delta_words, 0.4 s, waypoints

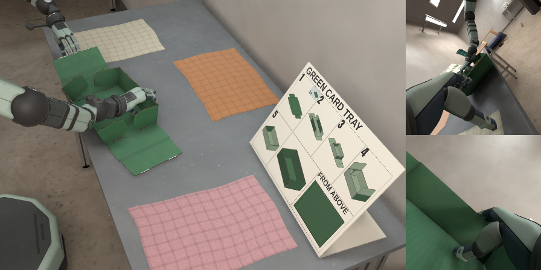R -167 947 1162, 34 82 47, 67 -56 49, 58, tips 15 0 104, 18 88 105, 4 53 101, -11 60 101. L -448 920 1389, 25 91 -34, -53 42 74, 81, tips 13 10 103, 18 -89 104, 3 -89 106, -11 -90 102. Base. Camera 982, 1 68 73, 100 -2 0

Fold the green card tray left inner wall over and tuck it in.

R left 1 down 11 away 1 tipright 1 open 3t500496500i500500500m500499500r500499500 L right 23 up 28 near 29 tipnear 1t500500500i500500500m500500500r500500500 B500500500
